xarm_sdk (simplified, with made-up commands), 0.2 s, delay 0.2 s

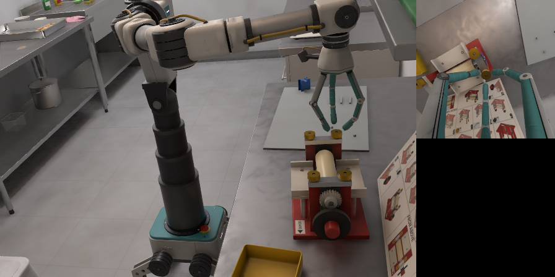R 605 -409 194, -1 0 -100, 80 60 0, 35, tips 0 -24 200, 21 12 199, -21 12 199. Base. Camera 590 -1459 727, -26 85 -46, 97 22 -13
arm.set_servo_cartesian([605.1, -408.7, 193.5, -179.8, -0.3, 126.9])
arm.set_gripper_position(170)
arm.move_thumb(0.0, -23.7, 199.6)
arm.move_index(20.9, 11.8, 199.2)
arm.move_middle(-20.9, 11.8, 199.2)
base.move(0.0, 0.0, 0.0)

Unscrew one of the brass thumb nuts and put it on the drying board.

arm.set_servo_cartesian([605.9, -409.2, 191.8, -179.6, 0.0, 126.3])
arm.set_gripper_position(169)
arm.move_thumb(0.0, -23.8, 199.8)
arm.move_index(21.2, 12.2, 199.5)
arm.move_middle(-21.2, 12.2, 199.5)
base.move(0.1, 0.0, 0.0)
